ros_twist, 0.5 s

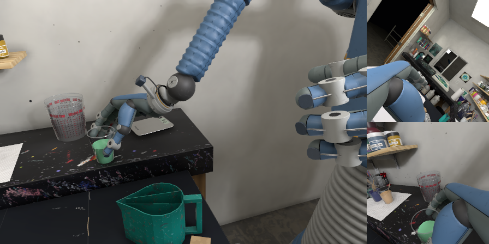R 965 -263 72, 67 12 -74, 25 -97 6, 90, tips 27 16 198, 37 132 200, 7 132 200, -22 133 194. L 659 261 363, 70 -66 -27, -70 -71 -6, 154, tips 26 17 196, 37 -167 199, 7 -168 200, -22 -169 194. Camera 934 532 477, -26 -87 -42, -95 30 -3

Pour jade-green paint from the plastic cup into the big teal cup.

right_twist: {linear: {x: 0.001, y: 0.000, z: -0.001}, angular: {x: 0.00, y: 0.00, z: 0.00}}
right_gripper: {position: 0.074}
right_thumb: {thumb_x: -0.001, thumb_y: 0.021, thumb_z: -0.001}
right_index: {index_x: 0.000, index_y: -0.023, index_z: 0.000}
right_middle: {middle_x: 0.000, middle_y: -0.021, middle_z: 0.000}
right_ring: {ring_x: 0.000, ring_y: -0.022, ring_z: 0.000}
left_twist: {linear: {x: 0.000, y: 0.000, z: 0.000}, angular: {x: 0.00, y: 0.00, z: 0.00}}
left_gripper: {position: 0.154}
left_thumb: {thumb_x: 0.000, thumb_y: 0.000, thumb_z: 0.000}
left_index: {index_x: 0.000, index_y: 0.000, index_z: 0.000}
left_middle: {middle_x: 0.000, middle_y: 0.000, middle_z: 0.000}
left_ring: {ring_x: 0.000, ring_y: 0.000, ring_z: 0.000}
